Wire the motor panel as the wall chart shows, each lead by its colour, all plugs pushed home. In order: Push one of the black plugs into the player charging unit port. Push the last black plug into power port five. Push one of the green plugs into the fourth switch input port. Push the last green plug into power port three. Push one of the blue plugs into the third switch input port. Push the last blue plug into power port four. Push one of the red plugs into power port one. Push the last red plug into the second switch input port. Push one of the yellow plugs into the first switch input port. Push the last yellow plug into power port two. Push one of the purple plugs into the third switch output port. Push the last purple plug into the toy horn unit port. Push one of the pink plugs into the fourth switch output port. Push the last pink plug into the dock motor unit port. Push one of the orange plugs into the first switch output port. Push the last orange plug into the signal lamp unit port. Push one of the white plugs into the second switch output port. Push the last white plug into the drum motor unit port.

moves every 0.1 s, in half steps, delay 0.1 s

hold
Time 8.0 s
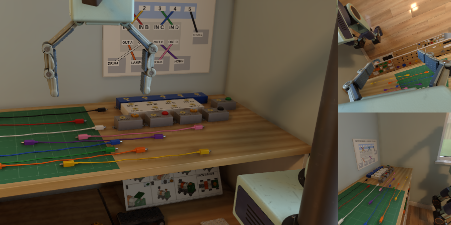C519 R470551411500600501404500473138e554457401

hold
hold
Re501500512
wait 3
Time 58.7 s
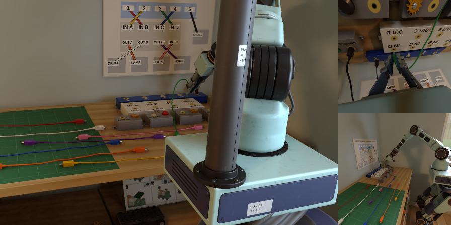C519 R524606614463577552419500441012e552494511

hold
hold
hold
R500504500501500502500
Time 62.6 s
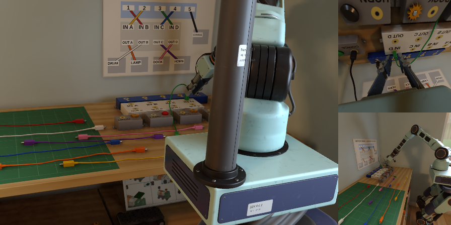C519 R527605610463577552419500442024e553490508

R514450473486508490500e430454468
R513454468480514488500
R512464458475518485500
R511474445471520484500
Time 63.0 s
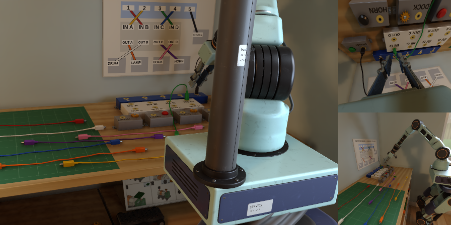C519 R530594604473585546414500449024e538481501

R510486436469520483500
R510494428469520485500
R508500425468520487500
R507502423468522487500
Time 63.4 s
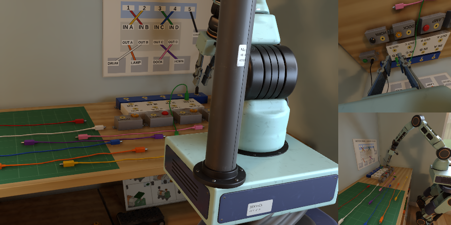C519 R532591589488595529407500462024e525478495

R507502423468520487500
R507502423468520489500
R507502431471518492500e470508496
R504502441474514495500
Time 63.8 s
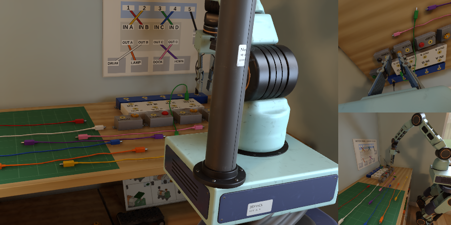C519 R534591573498600508403500477024e518477492

R502502457480510497500
R504502470485508496500
R502502484
hold
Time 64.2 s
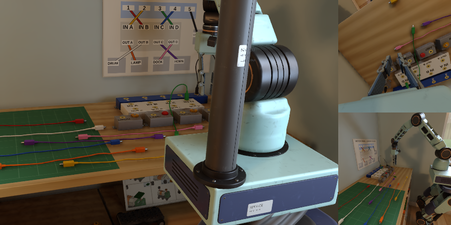C519 R535591564502600495401501484024e516478492

R499500498
hold
hold
hold
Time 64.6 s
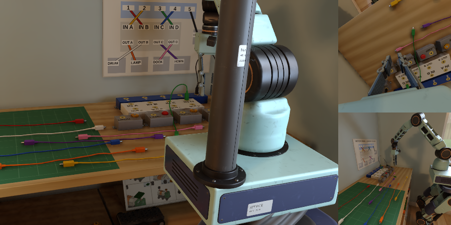C519 R534591564502600495401501484024e516478492

R500500500498502499522
R496502499496502501500
R489508495492504500500
R482514491486508498500
R472520488478510498500
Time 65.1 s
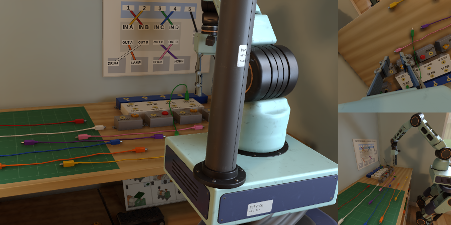C519 R533592563502599490401500487046e515481495

R467524485471514498500
R463528483468516497500
R461528483467516499500
R464528486466516501500
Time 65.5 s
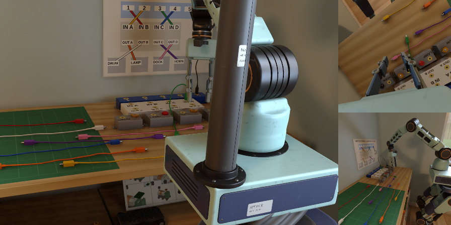C519 R525598560501595468400501498046e512494505

R467526485466516501500
R467528485468516503500
R469528485468516503500
R470526488467516505500
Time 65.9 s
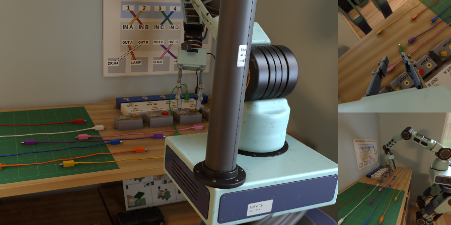C519 R518604556495584446401501510046e514511515

R472526488469516506500
R478520490476514506500
R483514493484510506500
R491508495491506504500
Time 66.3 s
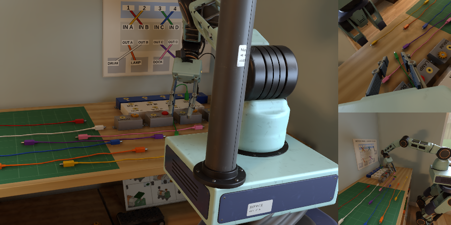C519 R512609554486571431402501521046e519525522

R497504497
R498502499
hold
hold
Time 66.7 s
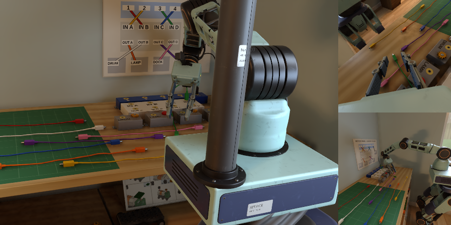C519 R511609553484569429403500522046e519526522

hold
R501502498500498500483
R501506496500496500500
R499516489500492500500
R499526483500488500500
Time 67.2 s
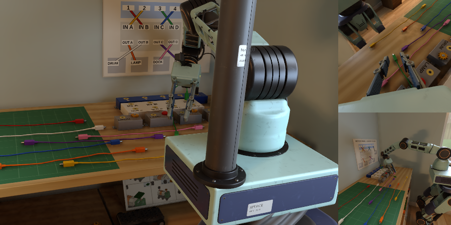C519 R511611552486569429402500519029e518527522

R497534481500486500500
R499536481500486500500
R499530487500490500500
R500522494
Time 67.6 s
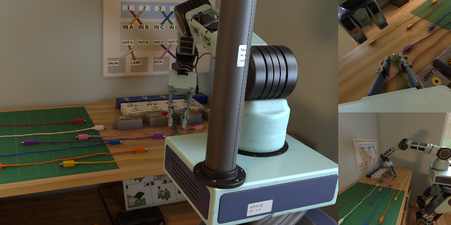C519 R511618549493568427400500510029e515529522

R501514498
R501506498
hold
hold
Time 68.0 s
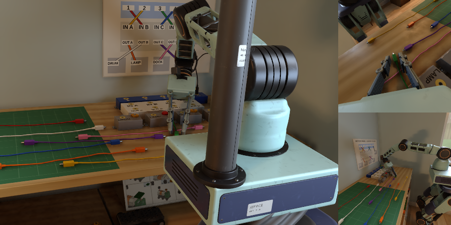C519 R511620548493568427400500510029e515530522

hold
R500500500500500500483
hold
hold
hold
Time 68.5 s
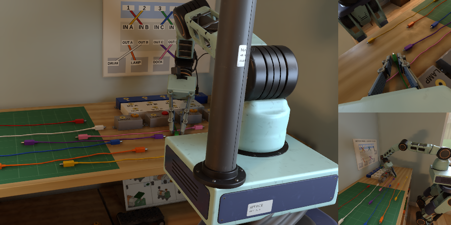C519 R511620548493568427400500510013e515530522

R500502500
R500506500
R500510500
R500512500
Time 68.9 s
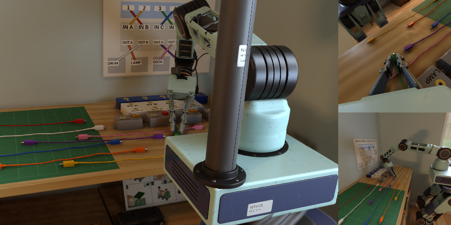C519 R511621548493568427400500509013e515531522

R500510500500500500487
hold
hold
hold
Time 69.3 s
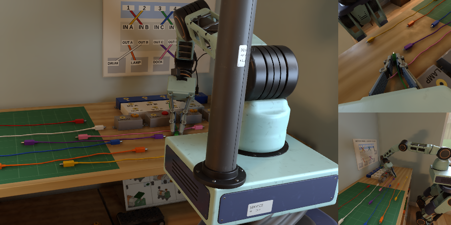C519 R511621548493568427400500509012e515531522

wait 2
R500506500500500500500
R500504500
R499498502e491500495
R501488504502500501500e493492496
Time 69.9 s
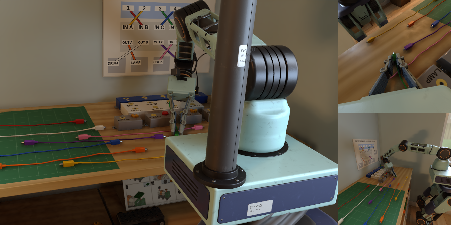C519 R511621548493568427400500509012e514532522

R500472508504500499500
R503460513509500498500
R501450517515500498500
R502444521521500498500
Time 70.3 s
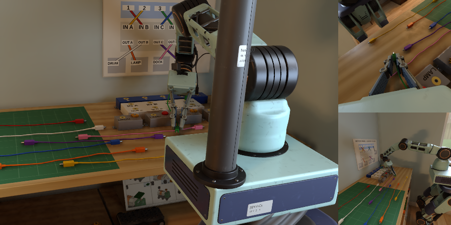C519 R511615551494572431400500510012e513523520

R503442526528498497500
R505442528532498497500
R504444530534498497500
R502450532536498498500
